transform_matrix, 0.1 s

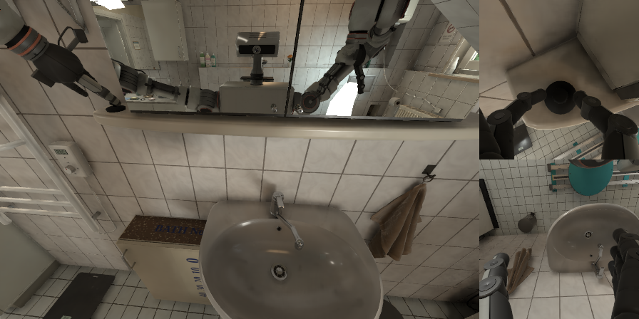R 243 -330 1324, 0 0 -100, 0 100 0, 126, tips 0 -75 145, 23 74 147, 0 74 147, -23 74 147. L 609 410 1338, 58 -26 -77, -51 -85 -10, 33, tips 0 27 145, 23 -103 129, 0 -24 146, -23 -102 130. Base. Head 4 33. Camera 139 6 1451, 84 6 -54, 7 -100 0
right matrix: -1.000 0.000 0.000 0.243 0.000 1.000 0.000 -0.330 0.000 0.000 -1.000 1.324; gripper: 0.126; thumb: 0.000 -0.075 0.145; index: 0.023 0.074 0.147; middle: 0.000 0.074 0.147; ring: -0.023 0.074 0.147
left matrix: 0.633 -0.511 0.582 0.609 -0.450 -0.854 -0.261 0.410 0.630 -0.097 -0.770 1.338; gripper: 0.033; thumb: 0.000 0.027 0.145; index: 0.023 -0.103 0.129; middle: 0.000 -0.024 0.146; ring: -0.023 -0.102 0.130
base: 0.000 0.000 0.000
head: 0.069 0.575

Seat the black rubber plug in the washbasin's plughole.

right matrix: -1.000 0.000 0.000 0.243 0.000 1.000 0.000 -0.330 0.000 0.000 -1.000 1.323
left matrix: 0.632 -0.511 0.583 0.610 -0.449 -0.854 -0.262 0.409 0.631 -0.096 -0.769 1.332; gripper: 0.034; index: 0.023 -0.102 0.130; middle: 0.000 -0.025 0.147; ring: -0.023 -0.102 0.129
